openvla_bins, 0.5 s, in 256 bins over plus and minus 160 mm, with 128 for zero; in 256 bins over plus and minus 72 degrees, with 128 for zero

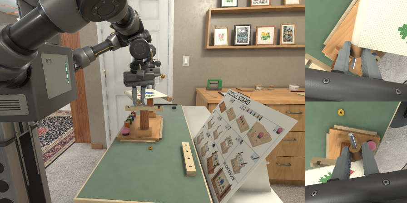R -57 0 682, -4 92 39, -94 10 -33, 20. L -9 -66 941, 7 99 7, -94 9 -34, 20. Base. Camera 399, -1 -97 -24

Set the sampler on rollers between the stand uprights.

101 116 190 128 156 135 1 158 120 170 128 156 135 1 128 128 128
